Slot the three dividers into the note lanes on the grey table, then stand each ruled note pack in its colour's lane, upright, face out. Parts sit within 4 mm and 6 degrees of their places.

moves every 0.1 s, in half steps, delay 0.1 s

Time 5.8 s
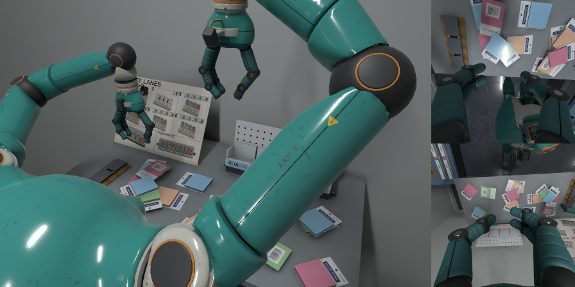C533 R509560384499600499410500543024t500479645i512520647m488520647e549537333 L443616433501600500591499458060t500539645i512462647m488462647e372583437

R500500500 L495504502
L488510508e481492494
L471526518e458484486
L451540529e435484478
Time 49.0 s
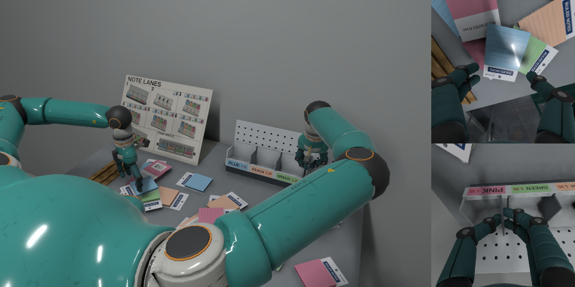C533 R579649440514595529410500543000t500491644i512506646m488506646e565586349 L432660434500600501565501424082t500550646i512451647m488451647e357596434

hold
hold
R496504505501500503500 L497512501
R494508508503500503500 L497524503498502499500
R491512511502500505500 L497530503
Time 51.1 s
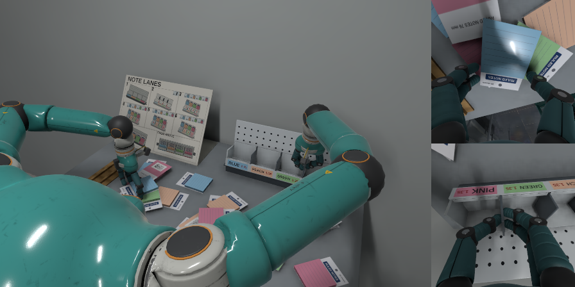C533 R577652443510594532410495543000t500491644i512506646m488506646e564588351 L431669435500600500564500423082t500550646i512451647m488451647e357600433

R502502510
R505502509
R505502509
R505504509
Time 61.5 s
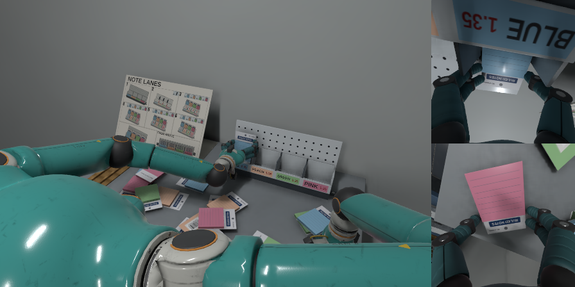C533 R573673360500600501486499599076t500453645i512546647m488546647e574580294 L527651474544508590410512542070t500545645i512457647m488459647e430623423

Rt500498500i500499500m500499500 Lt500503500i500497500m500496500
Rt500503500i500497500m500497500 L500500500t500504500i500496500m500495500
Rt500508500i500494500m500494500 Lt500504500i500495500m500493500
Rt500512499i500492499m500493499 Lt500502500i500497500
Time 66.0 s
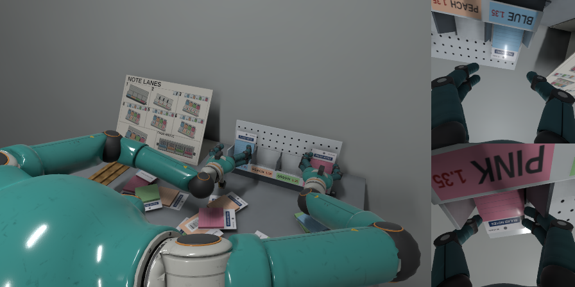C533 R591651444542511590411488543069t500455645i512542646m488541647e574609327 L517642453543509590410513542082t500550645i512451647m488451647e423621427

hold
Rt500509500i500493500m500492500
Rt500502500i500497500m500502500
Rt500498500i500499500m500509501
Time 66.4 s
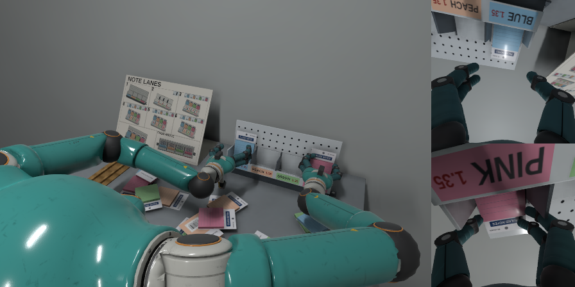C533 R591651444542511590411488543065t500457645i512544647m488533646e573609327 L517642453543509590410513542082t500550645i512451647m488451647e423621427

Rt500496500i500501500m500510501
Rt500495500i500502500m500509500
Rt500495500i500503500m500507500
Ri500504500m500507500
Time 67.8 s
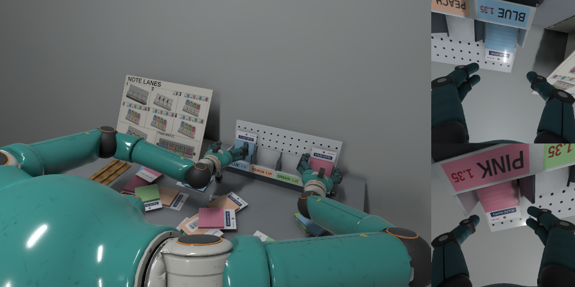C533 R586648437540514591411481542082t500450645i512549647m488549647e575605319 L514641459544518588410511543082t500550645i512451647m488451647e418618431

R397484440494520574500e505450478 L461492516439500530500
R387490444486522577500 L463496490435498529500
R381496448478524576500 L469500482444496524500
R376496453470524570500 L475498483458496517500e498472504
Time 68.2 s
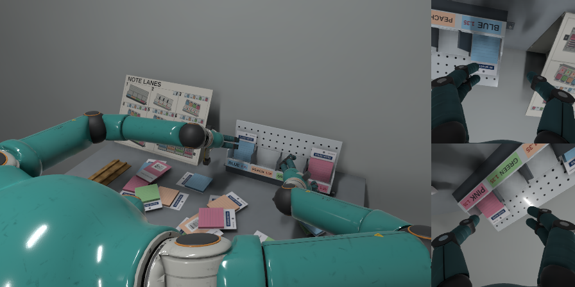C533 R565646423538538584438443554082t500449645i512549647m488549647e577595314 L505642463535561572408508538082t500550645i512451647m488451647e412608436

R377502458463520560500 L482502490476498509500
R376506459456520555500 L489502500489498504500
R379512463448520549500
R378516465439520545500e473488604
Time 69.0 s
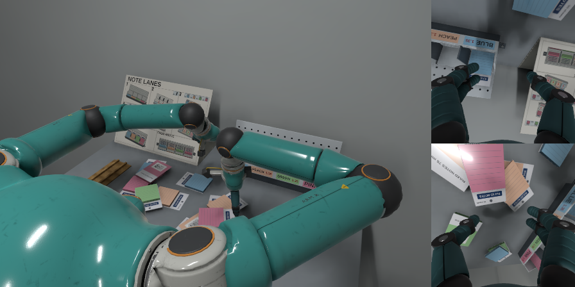C533 R513652404506598519504480598082t500449645i512549647m488549647e567591346 L501642461527577558406508534082t500550645i512451647m488451647e411605436

R484536497480508506500
R496518500490504502500
R500508500
hold
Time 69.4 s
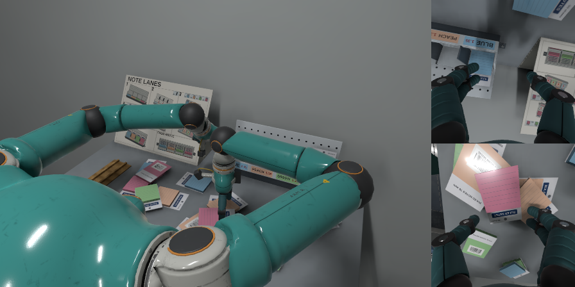C533 R507660402500600500512500599082t500449645i512549647m488549647e563596353 L501642461527577558406508534082t500550645i512451647m488451647e411605436

hold
hold
hold
R499512502
R499524502
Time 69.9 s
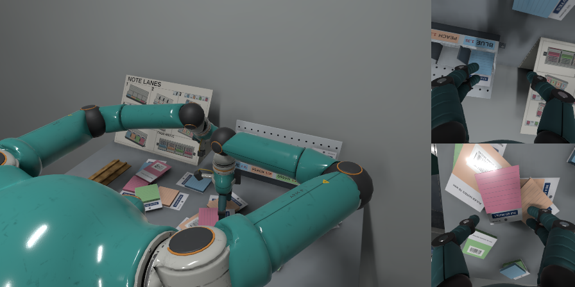C533 R507661402500600500512500599082t500449645i512549647m488549647e563596353 L501642461527577558406508534082t500550645i512451647m488451647e411605436

R499530502502502501500
R501528503
R500524500
R500518500
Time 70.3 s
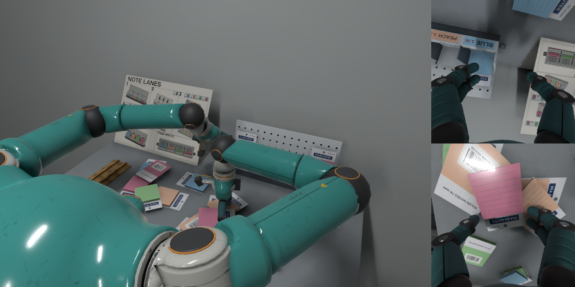C533 R507667402500600501513499599082t500449645i512549647m488549647e563600353 L501642461527577558406508534082t500550645i512451647m488451647e411605436

R500512500
R500508500
Rt500501500
hold
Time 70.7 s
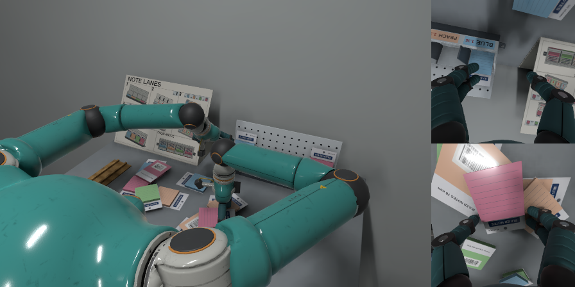C533 R507669402500600501512499599083t500449645i512549647m488549647e563601353 L501642461527577558406508534082t500550645i512451647m488451647e411605436

hold
hold
Rt500505501i500496500m500496500
Rt500512500i500488500m500488500
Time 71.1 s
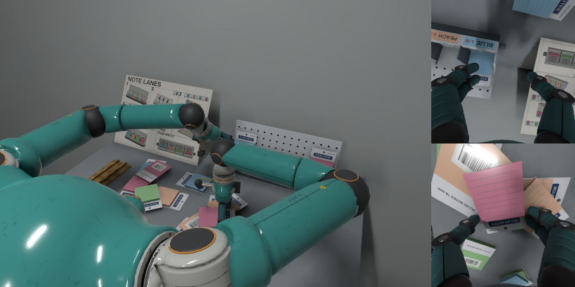C533 R507669402500600501512499599082t500450645i512549647m488549647e563601353 L501642461527577558406508534082t500550645i512451647m488451647e411605436

Rt500512500
Rt500504500i500488500m500494500
Rt500499500i500499500m500502500
Rt500504500i500496500m500499500
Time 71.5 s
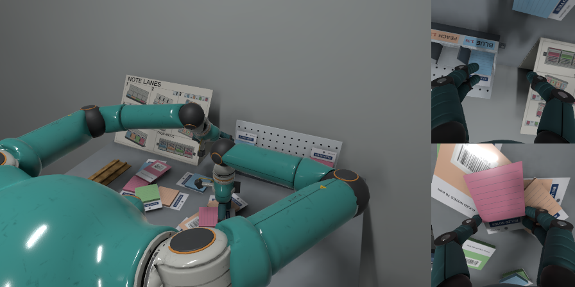C533 R507669402500600501512499599071t500454646i512543647m488542647e563601353 L501642461527577558406508534082t500550645i512451647m488451647e411605436

Rt500509500i500493500m500496500
Rt500510500
Rt500512499i500489499m500492500
Rt500512499i500488499
hold
Rm500492499
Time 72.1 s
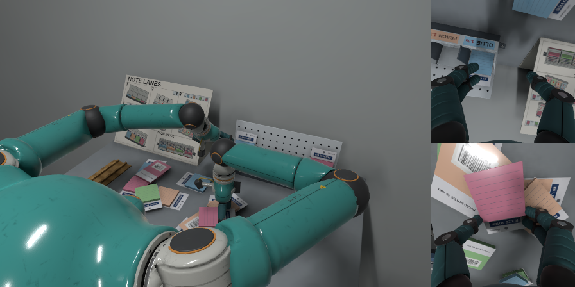C533 R507669402500600501512499599070t500456646i512543647m488542647e563601353 L501642461527577558406508534082t500550645i512451647m488451647e411605436

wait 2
R501500498
R501488498
R506460502503496499500
R517434505509492495500
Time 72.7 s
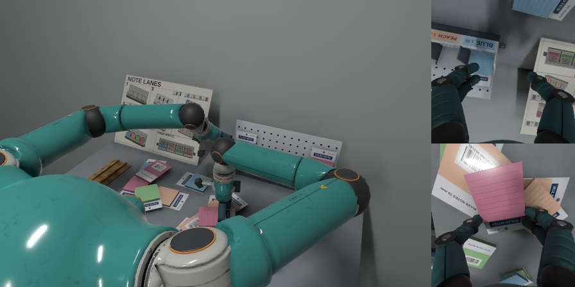C533 R507667402500600501512499599069t500456646i512543647m488542646e563601353 L501642461527577558406508534082t500550645i512451647m488451647e411605436

R544426515523482488500e520446465
R573428523535470480500 L499502497499500502500
R592434529541462470500 L503504493
R599446532544460464500 L507510483496502505500
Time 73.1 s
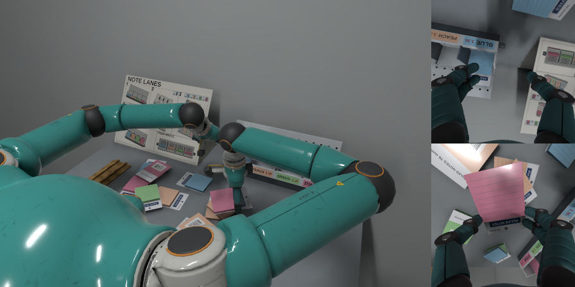C533 R520651407509597522494479598069t500456646i512543647m488542646e567590345 L501642461527577558406507534082t500550645i512451647m488451647e411604436

R602450536543460460500 L513516460488508512500
R604454536543462456500 L523522432478516521500
R604462536541464450500 L536524402465526531500
R606466537540468448500 L543526386455534539500
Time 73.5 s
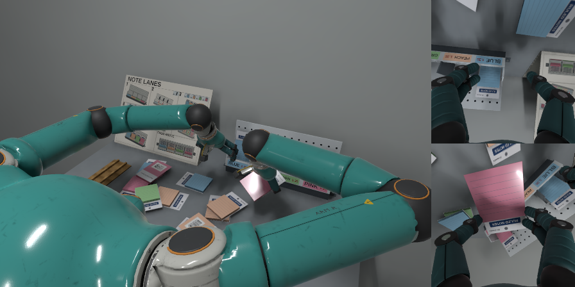C533 R542640416526578557456457579069t500456646i512543647m488542646e574586327 L505646449522586545409501542082t500550645i512451647m488451647e417604434

R605468539538472447500 L542536387451538538500
R604472543537476444500 L537548400452538531500
R601478544534480443500 L522556433462528523500
R596484544532484446500e503528488 L512558468477516514500
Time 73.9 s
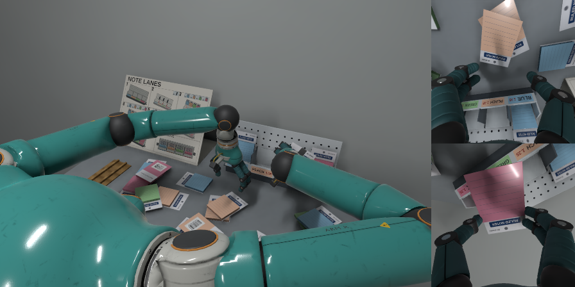C533 R565633425537546581425464555069t500456646i512543647m488542646e576587314 L513655425504600508424498565082t500550645i512451647m488451647e434605425

R592492549528490451500 L504542491489508506500
R583502551525494458500 L501522498495504502500
R563514547517496470500
R541522537508498486500
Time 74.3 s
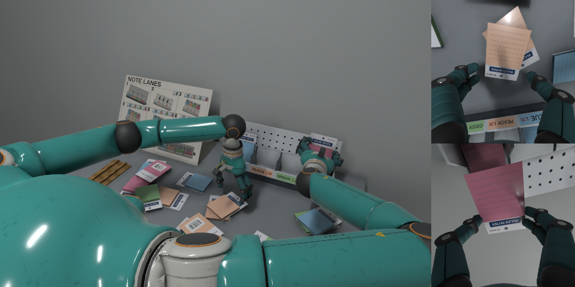C533 R585631436541516590411484543069t500456646i512543647m488542646e576595314 L514663423500600499428500570082t500550645i512451647m488451647e439609421

R520518524504500495500
R508510512
hold
hold
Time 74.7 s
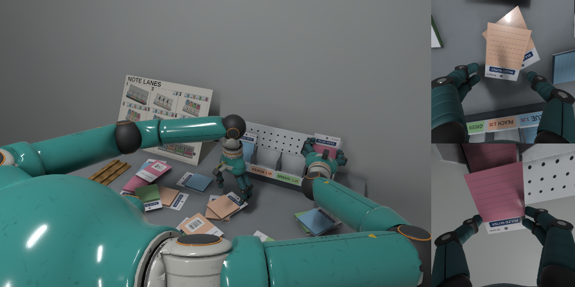C533 R589634440541511591410486542069t500456646i512543647m488542646e576602318 L514663423500600499428500570082t500550645i512451647m488451647e439609421

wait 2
R500502500501500498500
hold
R500500500
hold
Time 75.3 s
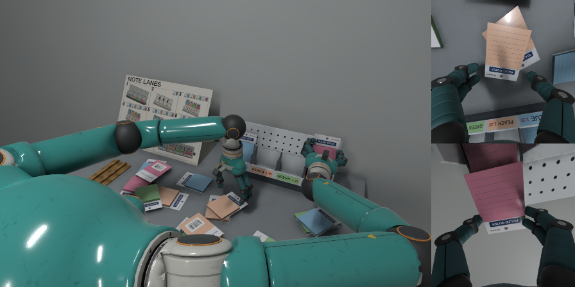C533 R589634440541511591410487542069t500456646i512543647m488542646e576602318 L514663423500600499428500570082t500550645i512451647m488451647e439609421

hold
hold
R502516505502504501500 L500514500500498500500
R504536511504506500500 L500526500502496501500
R502554510e493536521 L499532497
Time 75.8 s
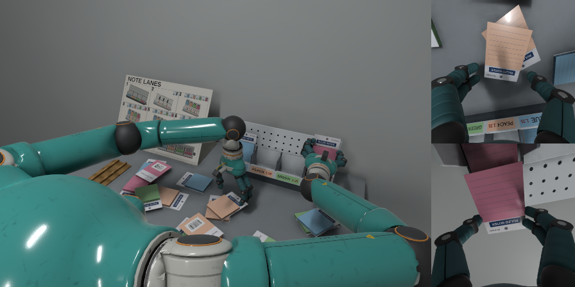C533 R589638441543510590411486544069t500456646i512543647m488542646e575606320 L513666423499600500427500569082t500550645i512451647m488451647e439611420

R502558505 L501526498502498501500
R501552503 L500522500
R502546501 L500518500
R500526500 L500512500
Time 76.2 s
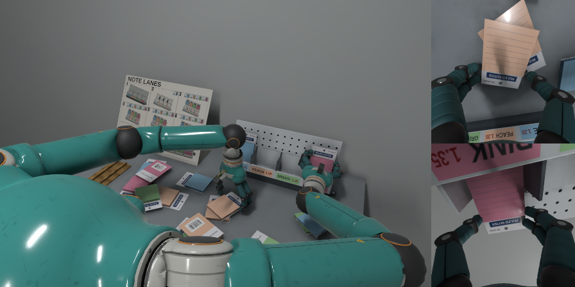C533 R589648442543509590411486544069t500456646i512543647m488542646e574611323 L514670422499600501427499568082t500550645i512451647m488451647e439613420

R498514499 L500508500
R500506500
hold
hold
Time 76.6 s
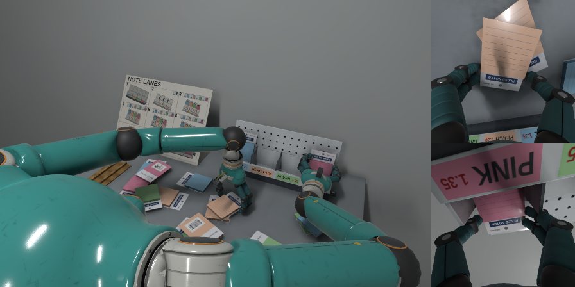C533 R589651442543509590411486544069t500456646i512543647m488542646e573614323 L514672422499600501427499568082t500550645i512451647m488451647e439614419

Rt500509499i500491499m500494500 Lt500495500i500504500m500504500
Rt500503500i500497500m500498500 Lt500487500i500512500m500512500
Rt500499500i500501500m500501500
Rt500498500i500502500m500502500 Lt500503500i500512500m500499500
Rt500497500i500503500m500504500 Lt500499500i500503500m500498500
Rt500496500i500504500m500505500 Lt500494500i500505500m500501500
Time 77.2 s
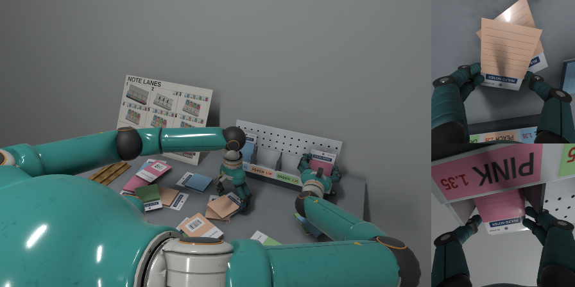C533 R589651442543509590411486544072t500454646i512545647m488543646e573614323 L514671422499600501427499568070t500545646i512457647m488459647e439614419

Rt500496500i500504500m500506500 Lt500487499i500504499m500507499
Rm500504500 Li500506499
Rt500499500 Lt500487499i500511499m500508500
Li500513499
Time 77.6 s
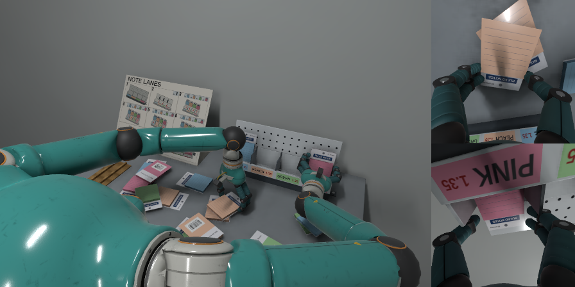C533 R589651442543509590411486544081t500450646i512549647m488548647e573614323 L514671422499600501427499568070t500544645i512456647m488458646e439614419

hold
hold
R498498495 L500494500
R494496489499500502500 L500484500501498498500
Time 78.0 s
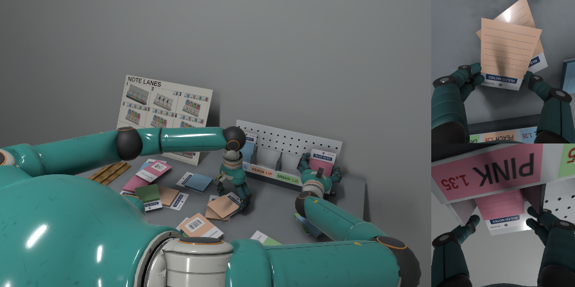C533 R589651442543509590411486544082t500450646i512549647m488549647e573614323 L514671422499600501427499568069t500544645i512457647m488459647e439614419

R488488473496500505500 L501456503509496495500
R480482456492502509500 L506430507519494491500
R478478445480512515500 L520414520537488479500
R480482441467520521500e510420482 L535410535557482470500
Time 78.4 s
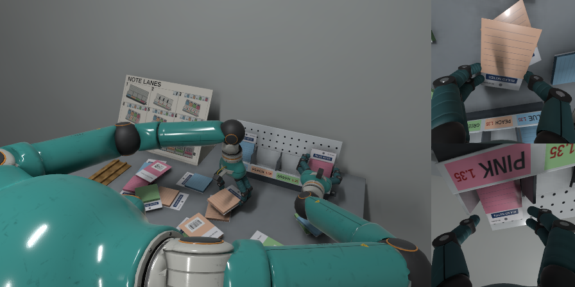C533 R586648435544516588413483547082t500450646i512549647m488549647e576606317 L515660424505599512424496565069t500544645i512457647m488459647e437607423

R484488445459522524500e506420492 L547416547567478461500e502450505
R493496447455524524500 L555426554567478455500
R496502448450524524500 L559432560567482451500
R498508449447524527500 L561442566565484450500
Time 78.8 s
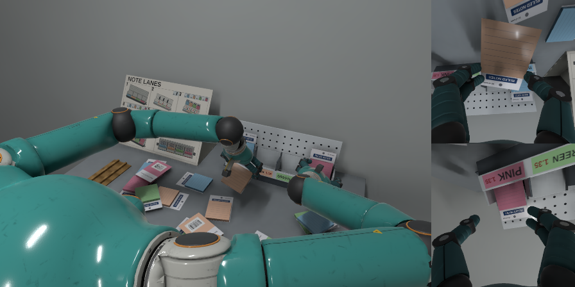C533 R584646424552544573424486563082t500450646i512549647m488549647e576594315 L524644434524581554414492551069t500544645i512457647m488459647e438600423

R501512452446522533500 L561454570563486449500
R506518457448522541500 L562464573561490450500
R506526461450524550500 L557482570551494457500
R505532467452526555500 L548500565541496465500
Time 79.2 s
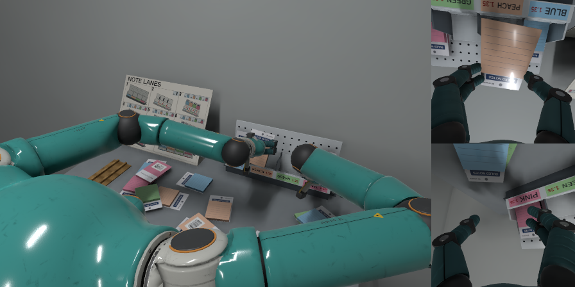C533 R584650412547579540438497578082t500450646i512549647m488549647e575586319 L538632450540534585409505540069t500544645i512457647m488459647e443602418

R506536476460528557500 L532516551527498479500
R505542485469528556500 L519522537514500488500
R501538492481522544500 L508518521507500494500
R502532496490516528500 L502512510
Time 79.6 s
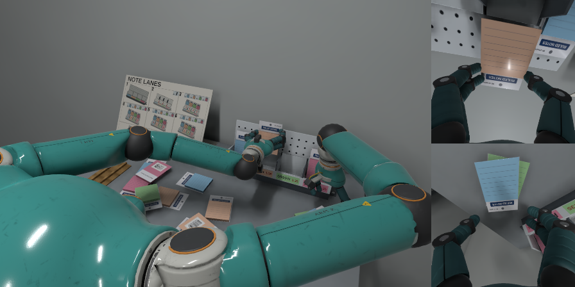C533 R585658406514599506455500590082t500450646i512549647m488549647e574589328 L546632461542507590410513541069t500544645i512457647m488459647e449609411

R501520498494510515500
R500510500498504506500 L499502502
R500504500
hold
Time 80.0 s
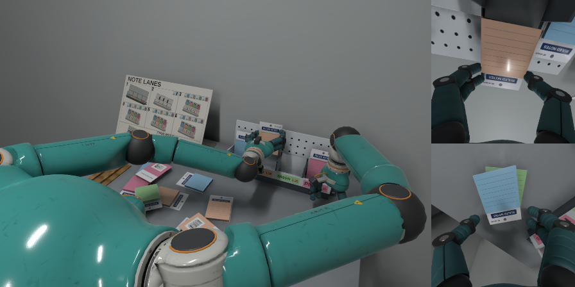C533 R585662405499600500463499593082t500450646i512549647m488549647e573593332 L547633462542505590410513541069t500544645i512457647m488459647e450610410

hold
hold
hold
R501514498 L502518505504504500500
R501526498500498500500 L502538510509506500500e502520490
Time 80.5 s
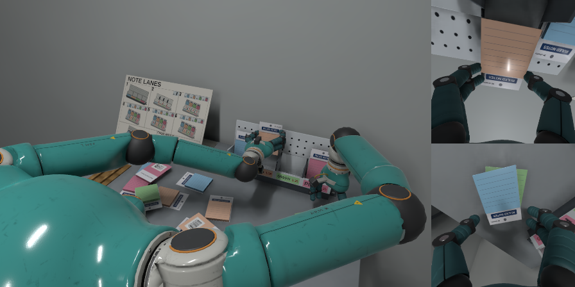C533 R585663405500600501463499593082t500450646i512549647m488549647e573593332 L547634462543505590410513542069t500544645i512457647m488459647e450611410

R500532500 L502556510
R502528501500498500500 L502558505503502499500
R501526498 L501554503
R500518500e498502504 L501542503
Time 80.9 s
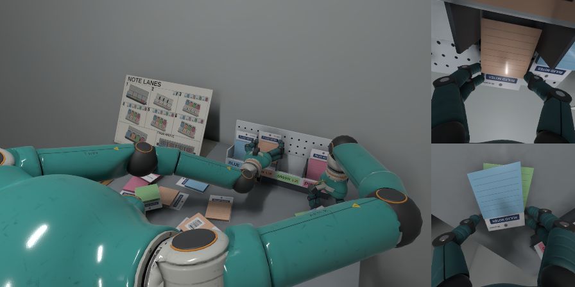C533 R585670405499600500462500592082t500450646i512549647m488549647e573596333 L548646464545501589411512545069t500544645i512457647m488459647e451617405

R500510500 L500526500
R500506500 L499516497
R498506499
hold
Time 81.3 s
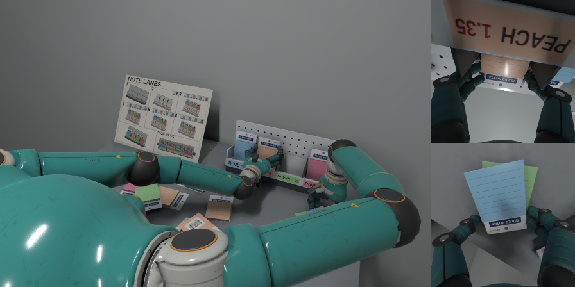C533 R585672405500600500462500592082t500450646i512549647m488549647e573596333 L548650464545501589411512545069t500544645i512457647m488459647e453621400

hold
hold
Rt500509500i500492500m500491500 Lt500494500i500506500m500504500
Rt500513500i500488500m500488500 Lt500501500i500501500m500501500
Rt500507500i500488500m500488500 Lt500501500i500498500m500498500
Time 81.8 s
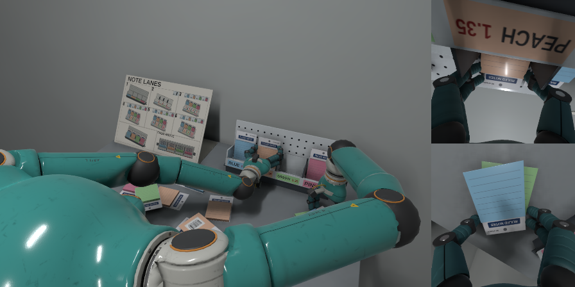C533 R585672405500600500461499592076t500453646i512547647m488546647e573596333 L548651464545501589411512545070t500544645i512456647m488459647e453621400

Rt500501500i500499500m500499500 Lt500503500i500497500m500497500
Rt500504500i500499500m500500501 Lt500503500i500497500m500496500
Rt500506500i500498500
Rt500510499i500493500m500497500 Li500499500
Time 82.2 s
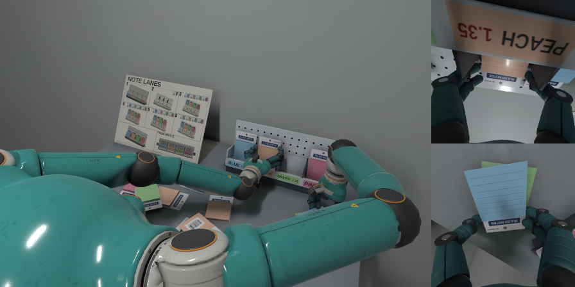C533 R585672405500600501462499592071t500455646i512545647m488541647e573596333 L548651464545502589411512545076t500548645i512454647m488456647e453622400

Rt500510499i500491500m500495500 Lm500498500
Rt500511498i500489499m500493499 Lm500498500
Rt500512499i500488499m500493499
hold
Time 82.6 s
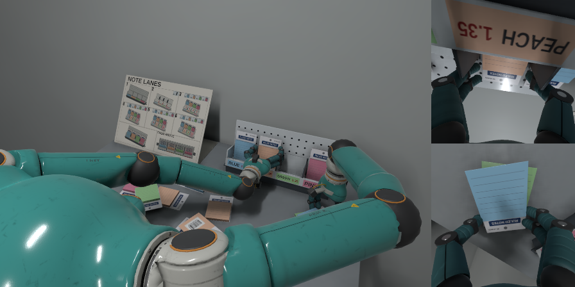C533 R585672405499600501462499592069t500457645i512544647m488541646e573596333 L548651464545502589411512545078t500548645i512453647m488454647e453622400

Rm500493500
hold
hold
L499500497
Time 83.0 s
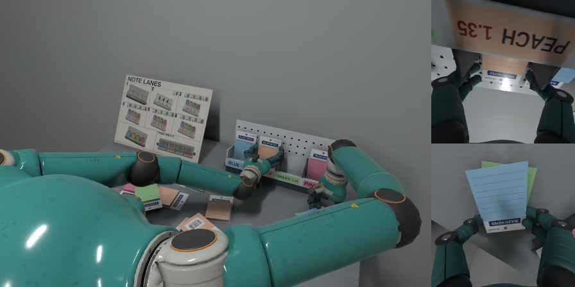C533 R585672405500600501462499592069t500457645i512544647m488541646e573596333 L548651464545501589411512545078t500548645i512453647m488453647e453622400

R500500500 L496496489
R500492500 L492492479
R497470503503498499500 L481486472
R490440509506496496500 L472480464
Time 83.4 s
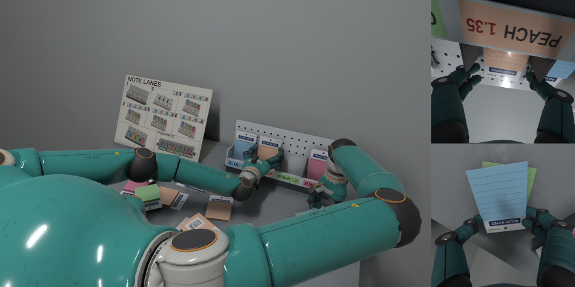C533 R585669405500600502461498592069t500457645i512544647m488541647e573595333 L546649460545502589411512545078t500548645i512453647m488453647e449620406

R471422522517492490500 L460476467497500501500e463474556
R443422547532486481500 L449476478495502502500e454470561
R425430563543480475500 L439476491492504503500e441468566
R414434574550476469500 L433474499488506503500e432466566
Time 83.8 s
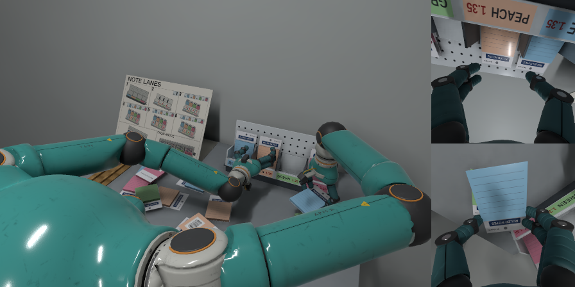C533 R576654413509598519453487587069t500457645i512544647m488541647e574589329 L537645454546505588412512546078t500548645i512453647m488453647e443616416

R408444578553476464500 L424474504482508505500e419462567
R406448581552478461500 L415470505479508508500e412456562
R405454583551480459500 L406466505473506512500e404448556
R405458588551480457500 L399466506465504520500e398440550
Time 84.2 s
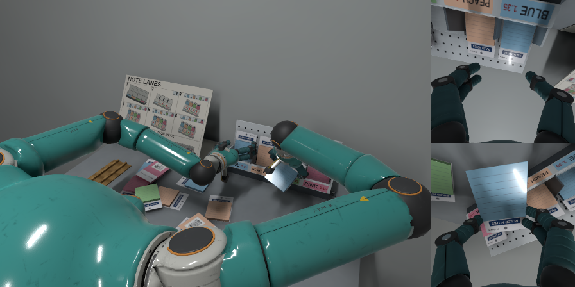C533 R557642431527578557433473569069t500457645i512544647m488541647e573587330 L519639455550519584414514548078t500548645i512453647m488453647e425607430

R408460591550482454500 L395464505458500526500e401430538
R409464594549486452500 L393462501452494531500
R415472596548490453500 L396462494452492531500
R422482599545492456500e429556598 L398462489452490530500
